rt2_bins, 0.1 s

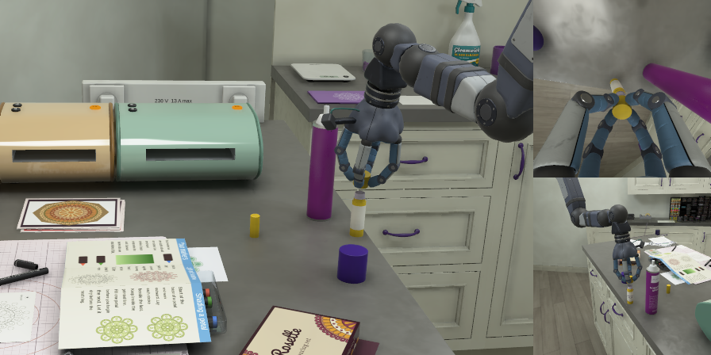R 425 155 115, 21 7 -98, 85 -50 14, 20, tips 0 -18 146, 18 0 146, -1 19 145, -19 1 146. Base. Camera -1001 613 619, 93 -19 -33, -18 -98 5

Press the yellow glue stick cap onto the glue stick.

0 128 128 128 128 128 128 246 128 128 128 128 128 128 128 128 128 128 128 128 128 128 128
